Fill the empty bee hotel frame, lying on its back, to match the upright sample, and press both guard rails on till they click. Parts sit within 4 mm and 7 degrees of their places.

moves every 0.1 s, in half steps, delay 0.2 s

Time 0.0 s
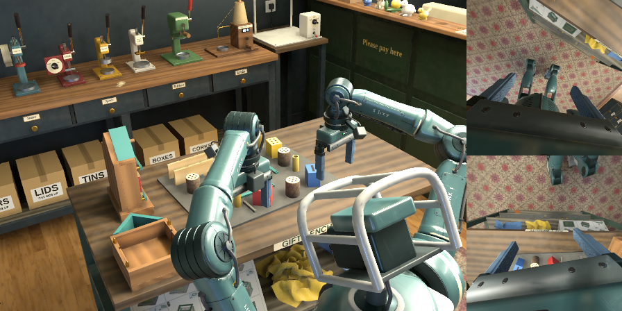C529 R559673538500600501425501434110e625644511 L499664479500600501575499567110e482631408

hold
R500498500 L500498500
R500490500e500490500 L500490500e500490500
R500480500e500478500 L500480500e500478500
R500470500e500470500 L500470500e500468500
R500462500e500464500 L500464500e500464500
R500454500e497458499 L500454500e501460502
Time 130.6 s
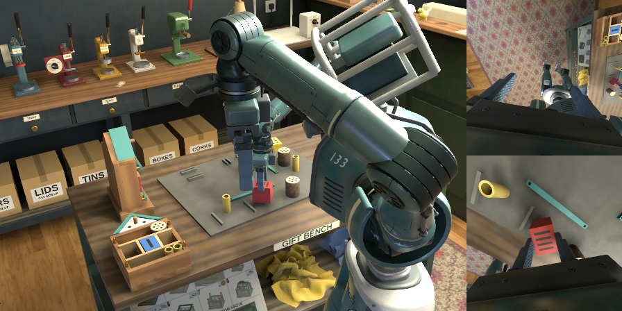C529 R513715596499600501524499597042e573621620 L499605427499600500493500600110e551582383

R458436465499512498500
R440456452502516499500
R426478441502520499500
R418492434500522500500
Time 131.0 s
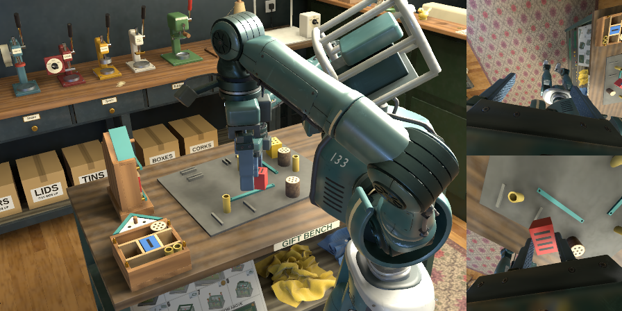C529 R506700590500600501530499595042e568626622 L499605427499600500493500600110e551582383

R414500431498522501500
R414500431500522500500e383590480
R416500430500522500500
R416500430501522502500
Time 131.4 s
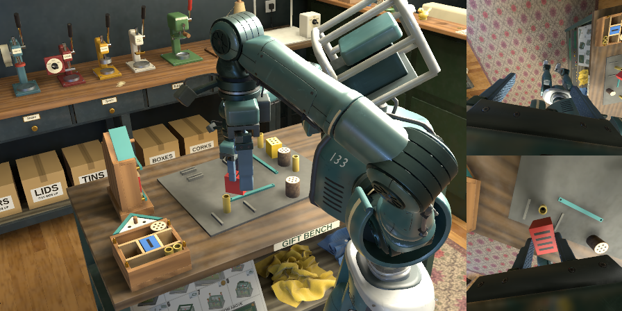C529 R488698575500600501546499589042e543646621 L499605427499600500493500600110e551582383

R416502430501522502500
R414500431501522502500
R416500430498522501500
R416502430498522501500
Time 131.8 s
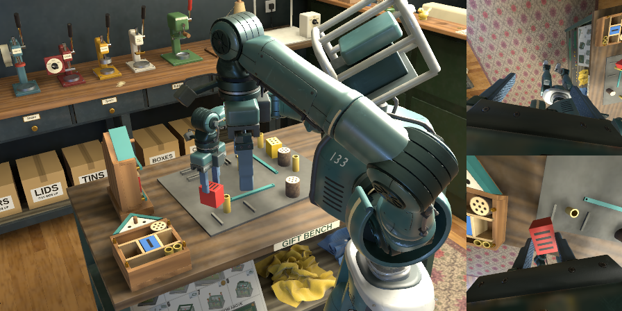C529 R469699560501600501560499580042e519658609 L499605427499600500493500600110e551582383

R416502430501522502500e422494429
R416500430501522502500e428482428
R415498433499522503500
R415500433499522503500
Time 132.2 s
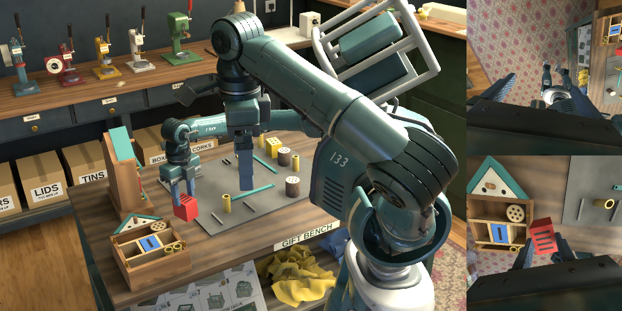C529 R451699545501600501573499568042e502659592 L499605427499600500493500600110e551582383

R414502431499522503500
R414502431499522503500
R419500436499520503500
R437500449499516503500
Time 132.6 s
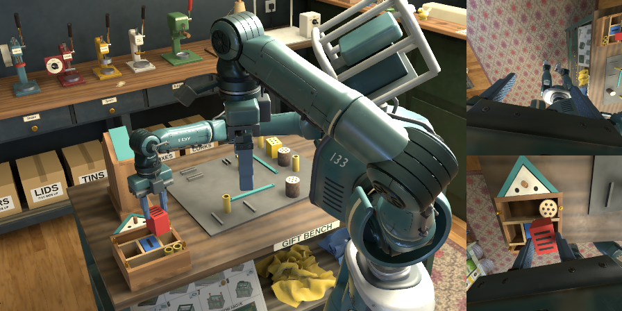C529 R433700530501600500584499555042e490656571 L499605427499600500493500600110e551582383

R454500465499512503500
R474500484
hold
hold
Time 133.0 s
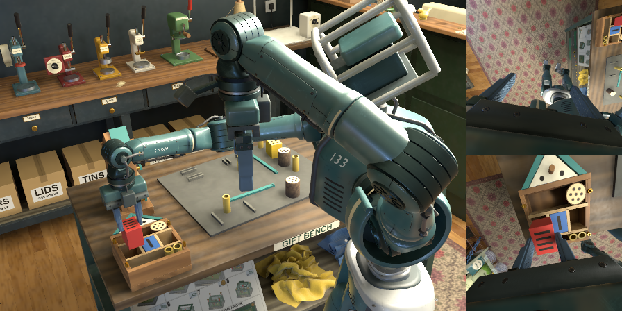C529 R421700520501600500589499545042e485652556 L499605427499600500493500600110e551582383

hold
R497514499
R497526499
R497526499
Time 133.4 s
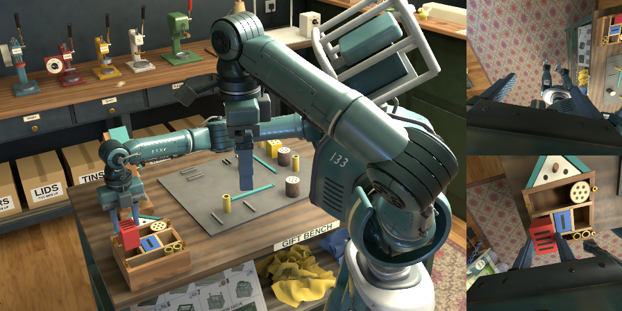C529 R420700520500600500589500545042e485652556 L499605427499600500493500600110e551582383

R498518501
R500514500
R500512500
R503510501
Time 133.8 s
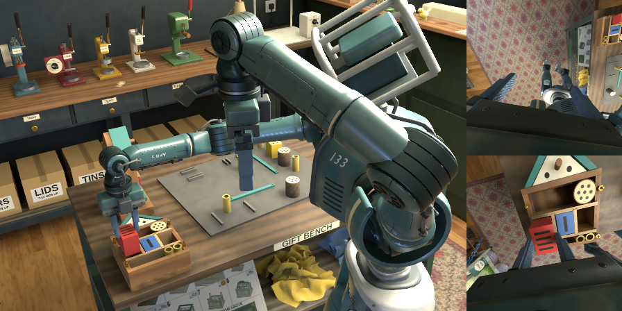C529 R420706520500600500589500545042e485654555 L499605427499600500493500600110e551582383

R504510503
R503512501
R500518500
R500530500
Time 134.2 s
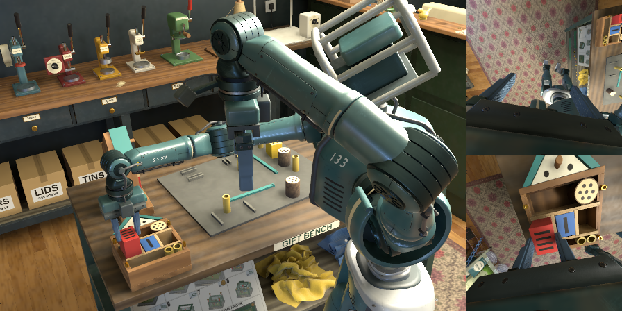C529 R420708521500600500589500545042e486656556 L499605427499600500493500600110e551582383

R500538500
R499540498
R497534499
R500522500
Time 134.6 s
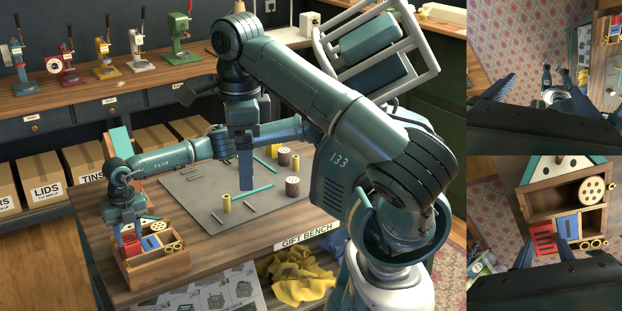C529 R420715521500600500589500545042e486659555 L499605427499600500493500600110e551582383

hold
hold
hold
hold
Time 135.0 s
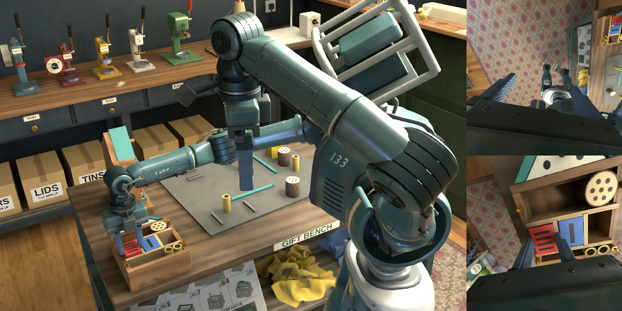C529 R420718521500600500589500546042e487660554 L499605427499600500493500600110e551582383

R500500500500500500510
R500500500500500500508
hold
hold
R500496500500500500504
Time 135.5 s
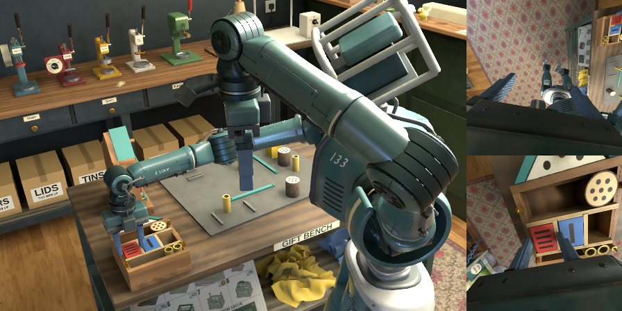C529 R420718521500600500589500546050e487660554 L499605427499600500493500600110e551582383

R502478504
R507462510
R523460533500502500500
R541470560
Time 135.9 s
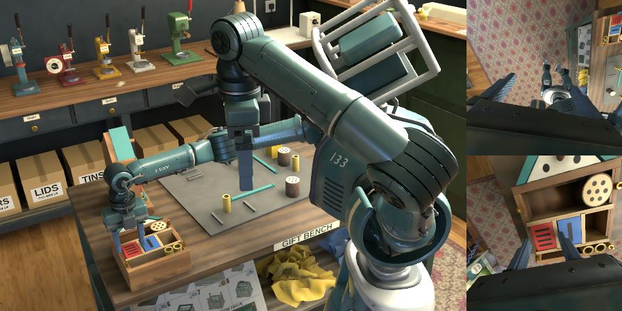C529 R421713522500600500589500545054e487658557 L499605427499600500493499600110e551582383

R553486579500502500500
R559498587
R562502588499502498500
R563504589
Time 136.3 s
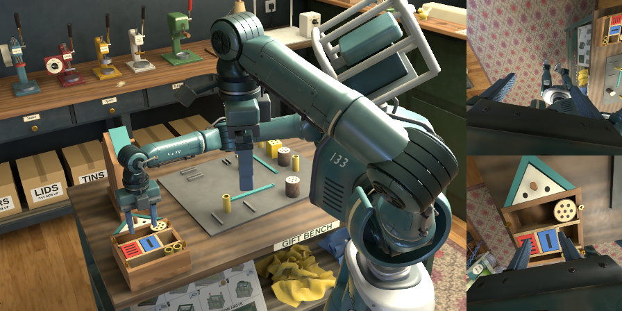C529 R433710539499600500590501544054e493660578 L499605427499600501493499600110e551582383

R563506591501502497500
R563504591501504497500
R563504589
R561504590499502498500
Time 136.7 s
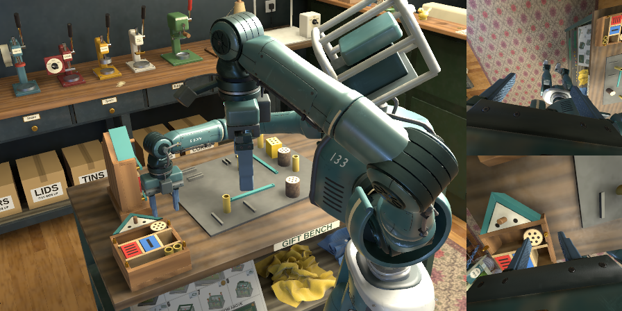C529 R445710556499600501591500542054e507661597 L499605427499600501493499600110e551582383

R560504589499502498500
R561504590500502500500
R562504588500502500500
R562504588499504498500
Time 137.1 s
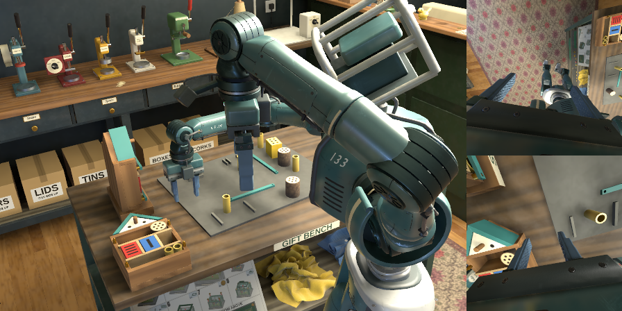C529 R458711576499600500591500541054e524657612 L499605427499600501493499600110e551582383

R560504589
R560502589
R560502589500502500500
R560504589500504500500
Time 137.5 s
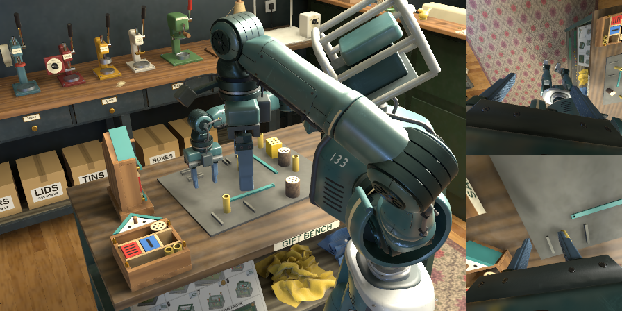C529 R472711595500600500592500540054e541648620 L499605427499600501493499600110e551582383

R562504588
R560504589499502498500
R560502589499504498500
R560502589
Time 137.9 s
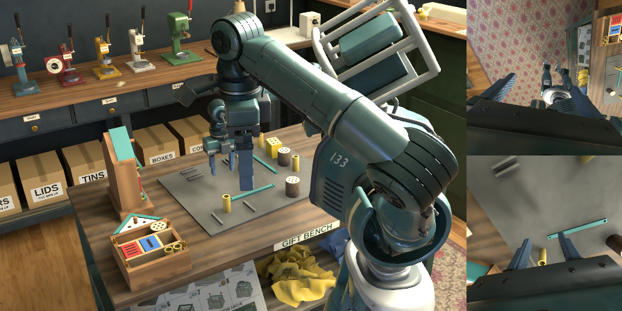C529 R485711614500600500593500538054e556636623 L499605427499600501493499600110e551582383

R560504589500502500500
R560504589500502500500
R560502589500502500500
R560502589500502500500e530482494
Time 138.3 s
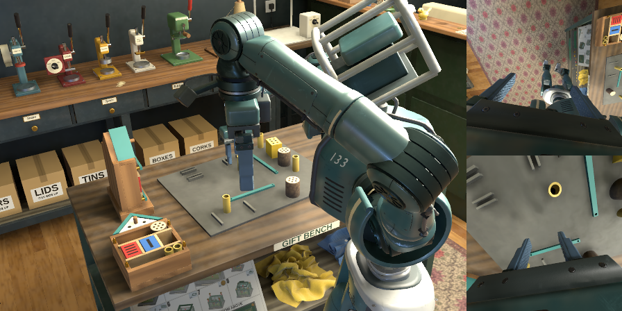C529 R498712634500600500593500536054e566626622 L499605427499600500493499600110e551582383

R560504589500504500500e525494496
R559504587
R560502589500502500500
R558502589
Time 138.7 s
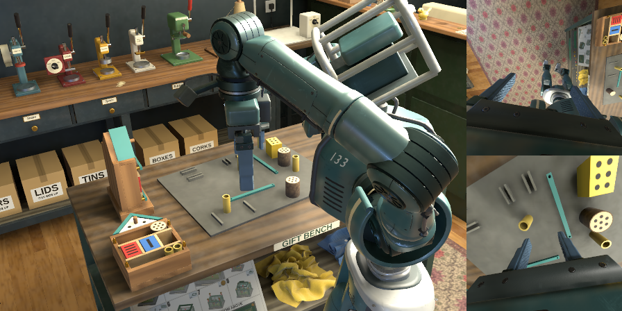C529 R514712655500600500594500534054e571624621 L499605427499600500493499600110e551582383

R558504589501502502500
R555504582
R544502565
R529500546502502499500
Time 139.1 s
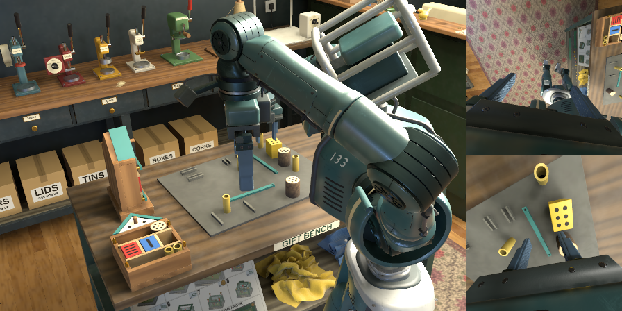C529 R526712674499600500594501533054e571626622 L499605427499600500493499600110e551582383

R516500523
hold
hold
R500500500
